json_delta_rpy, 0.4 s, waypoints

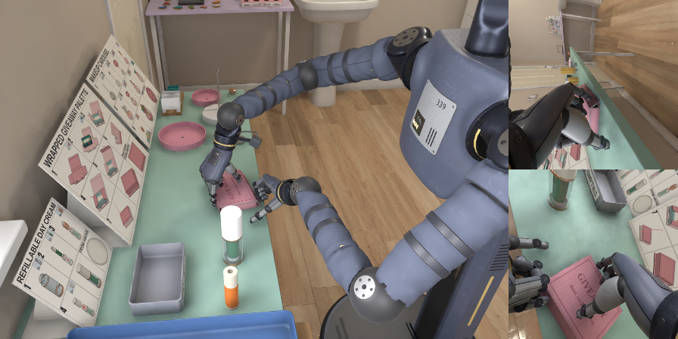R 542 -215 35, -22 -19 -96, 74 61 -29, 60, tips 15 -5 125, 15 96 126, 6 44 75, -10 40 66, -21 39 59. L 462 -157 20, 69 -17 -71, 23 97 -1, 60, tips 15 5 124, 14 -97 125, 6 -44 74, -10 -40 66, -21 -39 60. Base. Camera 560 718 778, -9 -81 -58, -99 11 0

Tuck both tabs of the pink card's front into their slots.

{"right": {"position": {"x": 0.1, "y": 0.6, "z": -3.2}, "rotation": {"roll": -0.9, "pitch": 1.8, "yaw": 1.0}, "grip": 0.44, "thumb": {"thumb_x": 0.0, "thumb_y": 0.1, "thumb_z": 0.0}, "index": {"index_x": 4.1, "index_y": -26.8, "index_z": 0.8}, "middle": {"middle_x": 0.0, "middle_y": 0.0, "middle_z": 0.1}, "ring": {"ring_x": -0.1, "ring_y": 0.1, "ring_z": 0.2}, "little": {"little_x": -0.1, "little_y": -0.1, "little_z": 0.0}}, "left": {"position": {"x": 0.6, "y": 4.1, "z": -13.9}, "rotation": {"roll": 2.8, "pitch": 5.7, "yaw": 2.5}, "grip": 0.45, "thumb": {"thumb_x": 0.0, "thumb_y": 0.2, "thumb_z": -0.2}, "index": {"index_x": -1.5, "index_y": 25.0, "index_z": 1.6}, "middle": {"middle_x": 0.0, "middle_y": 0.0, "middle_z": -0.2}, "ring": {"ring_x": 0.0, "ring_y": 0.0, "ring_z": 0.1}, "little": {"little_x": 0.1, "little_y": -0.1, "little_z": 0.0}}}
